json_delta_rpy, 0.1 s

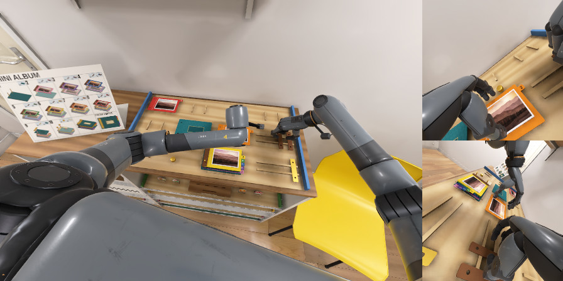R 619 -154 42, 0 0 -100, 0 100 0, 16, tips 17 23 107, 26 69 109, 6 44 75, -13 40 67. L 588 58 60, 0 0 -100, -98 -19 0, 67, tips 17 -5 124, 27 -88 125, 6 -89 125, -16 -89 121. Base. Head 19 56. Camera 117 22 644, 53 18 -83, 32 -95 0

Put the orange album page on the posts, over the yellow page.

{"left": {"position": {"x": 0.0, "y": 0.0, "z": -5.0}}}
